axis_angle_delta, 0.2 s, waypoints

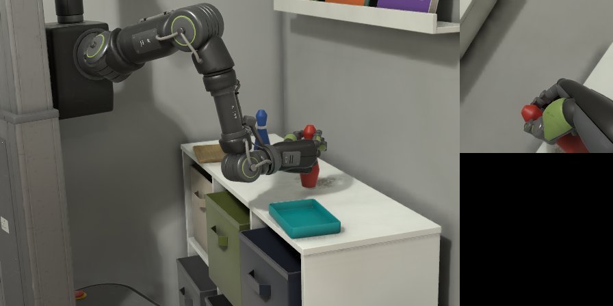R 403 -442 140, 80 58 14, 60 -79 -13, 22, tips 16 31 113, 25 69 114, 7 68 114, -12 48 56, -25 45 51. Camera -742 -1693 546, 57 78 -25, 80 -60 -4

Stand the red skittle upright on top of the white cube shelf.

position: 0.1 0.0 -1.1; rotation: -0.97 0.25 0.00 2.5; gripper: 0.7; thumb: 0.7 3.5 -1.7; index: -0.1 -2.1 -0.6; middle: -0.1 -1.7 -0.7; ring: 0.0 0.0 0.0; little: 0.0 0.0 0.0
